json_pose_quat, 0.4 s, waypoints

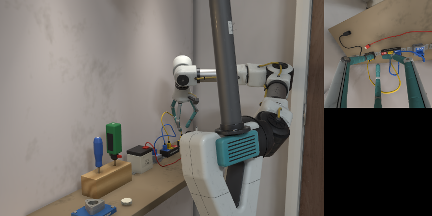R 642 -397 128, 28 -24 -93, 50 86 -7, 30, tips 0 -22 199, 18 11 199, -19 11 199. Base. Camera -611 755 590, 75 -62 -22, -64 -77 -2
{"arm": {"position": [0.642, -0.397, 0.128], "rotation": [0.169, 0.248, 0.950, -0.084], "gripper": 0.030, "thumb": [0.000, -0.022, 0.199], "index": [0.018, 0.011, 0.199], "middle": [-0.019, 0.011, 0.199]}, "base": [0.000, 0.000, 0.000]}

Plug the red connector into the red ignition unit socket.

{"arm": {"position": [0.643, -0.429, 0.112], "rotation": [0.200, 0.033, 0.960, -0.195], "thumb": [0.000, -0.021, 0.199], "middle": [-0.018, 0.011, 0.199]}}
